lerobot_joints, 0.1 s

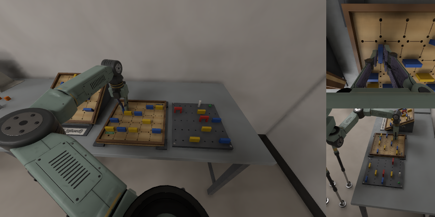R joints -70 106 91 82 74 91 -12, 738 268 44, 0 0 -100, 0 -100 0, 15. Torso joints 578. Base. Camera 239 5 495, 74 4 -67, 6 -100 0
{"j1.pos": -69.7, "j2.pos": 106.0, "j3.pos": 91.4, "j4.pos": 82.2, "j5.pos": 73.9, "j6.pos": 90.8, "j7.pos": -12.4, "grip.pos": 12, "t1.pos": 578.2, "forward.pos": 0.0, "left.pos": 0.0, "turn_left.pos": 0.0}

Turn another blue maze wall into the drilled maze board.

{"j1.pos": -69.7, "j2.pos": 106.0, "j3.pos": 91.4, "j4.pos": 82.2, "j5.pos": 73.9, "j6.pos": 90.8, "j7.pos": -12.5, "grip.pos": 18, "t1.pos": 578.2, "forward.pos": -0.1, "left.pos": -0.2, "turn_left.pos": 0.0}
